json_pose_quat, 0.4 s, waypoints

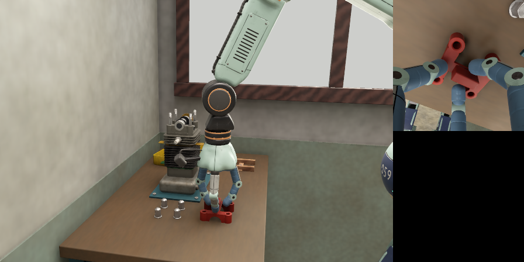R 490 10 39, -1 0 -100, -17 -99 1, 29, tips 0 -23 146, 19 11 146, -20 11 146. Base. Camera 520 792 411, 2 -97 -25, -100 -3 1
{"arm": {"position": [0.490, 0.010, 0.039], "rotation": [0.002, 0.996, -0.084, -0.005], "gripper": 0.029, "thumb": [0.000, -0.023, 0.146], "index": [0.019, 0.011, 0.146], "middle": [-0.020, 0.011, 0.146]}, "base": [0.000, 0.000, 0.000]}

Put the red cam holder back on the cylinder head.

{"arm": {"rotation": [0.002, 0.997, -0.078, -0.003], "gripper": 0.021, "thumb": [0.000, -0.018, 0.146], "index": [0.015, 0.009, 0.146], "middle": [-0.017, 0.009, 0.146]}}
